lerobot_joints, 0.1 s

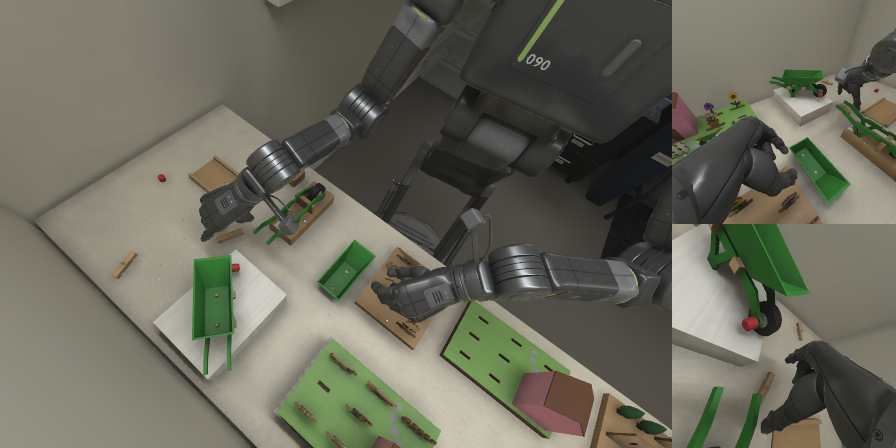R joints 10 13 9 95 -14 -76 16, 449 -426 835, -13 -22 -97, 87 -49 -1, 63, tips 15 -7 125, 15 99 126, 6 43 74, -10 40 66, -21 39 59. L joints 34 21 -58 101 41 -52 47, 406 -79 910, -23 -51 -83, -91 41 0, 13, tips 15 -27 124, 16 -67 126, 6 -43 75, -10 -40 66, -21 -39 60. Torso joints 393. Base. Camera 649 -136 1457, -47 -13 -87, -48 87 13
{"right_j1.pos": 9.7, "right_j2.pos": 12.7, "right_j3.pos": 9.0, "right_j4.pos": 94.7, "right_j5.pos": -13.7, "right_j6.pos": -75.7, "right_j7.pos": 15.8, "right_grip.pos": 66, "right_thumb_x.pos": 14.9, "right_thumb_y.pos": -6.9, "right_thumb_z.pos": 124.6, "right_index_x.pos": 15.2, "right_index_y.pos": 98.9, "right_index_z.pos": 125.9, "right_middle_x.pos": 6.4, "right_middle_y.pos": 43.3, "right_middle_z.pos": 73.9, "right_ring_x.pos": -9.6, "right_ring_y.pos": 40.0, "right_ring_z.pos": 65.7, "right_little_x.pos": -21.3, "right_little_y.pos": 38.8, "right_little_z.pos": 59.2, "left_j1.pos": 34.5, "left_j2.pos": 21.2, "left_j3.pos": -58.4, "left_j4.pos": 100.6, "left_j5.pos": 41.5, "left_j6.pos": -52.2, "left_j7.pos": 46.6, "left_grip.pos": 14, "left_thumb_x.pos": 15.2, "left_thumb_y.pos": -26.7, "left_thumb_z.pos": 124.2, "left_index_x.pos": 15.7, "left_index_y.pos": -67.0, "left_index_z.pos": 125.7, "left_middle_x.pos": 6.1, "left_middle_y.pos": -43.4, "left_middle_z.pos": 74.7, "left_ring_x.pos": -10.0, "left_ring_y.pos": -40.1, "left_ring_z.pos": 65.7, "left_little_x.pos": -21.5, "left_little_y.pos": -38.9, "left_little_z.pos": 60.1, "t1.pos": 393.5, "forward.pos": 0.0, "left.pos": 0.0, "turn_left.pos": 0.0}

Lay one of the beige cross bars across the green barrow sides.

{"right_j1.pos": 9.7, "right_j2.pos": 12.3, "right_j3.pos": 8.6, "right_j4.pos": 93.3, "right_j5.pos": -15.7, "right_j6.pos": -74.9, "right_j7.pos": 18.5, "right_grip.pos": 66, "right_thumb_x.pos": 14.9, "right_thumb_y.pos": -7.0, "right_thumb_z.pos": 124.6, "right_index_x.pos": 15.2, "right_index_y.pos": 100.7, "right_index_z.pos": 126.0, "right_middle_x.pos": 5.7, "right_middle_y.pos": 43.9, "right_middle_z.pos": 73.2, "right_ring_x.pos": -9.6, "right_ring_y.pos": 40.0, "right_ring_z.pos": 65.7, "right_little_x.pos": -21.1, "right_little_y.pos": 38.8, "right_little_z.pos": 59.3, "left_j1.pos": 34.5, "left_j2.pos": 21.2, "left_j3.pos": -58.3, "left_j4.pos": 100.6, "left_j5.pos": 41.5, "left_j6.pos": -52.2, "left_j7.pos": 46.6, "left_grip.pos": 14, "left_thumb_x.pos": 15.3, "left_thumb_y.pos": -26.4, "left_thumb_z.pos": 124.3, "left_index_x.pos": 15.6, "left_index_y.pos": -67.1, "left_index_z.pos": 125.7, "left_middle_x.pos": 6.1, "left_middle_y.pos": -43.4, "left_middle_z.pos": 75.0, "left_ring_x.pos": -10.0, "left_ring_y.pos": -40.2, "left_ring_z.pos": 65.5, "left_little_x.pos": -21.4, "left_little_y.pos": -38.9, "left_little_z.pos": 60.1, "t1.pos": 393.6, "forward.pos": 0.0, "left.pos": -0.1, "turn_left.pos": 0.0}
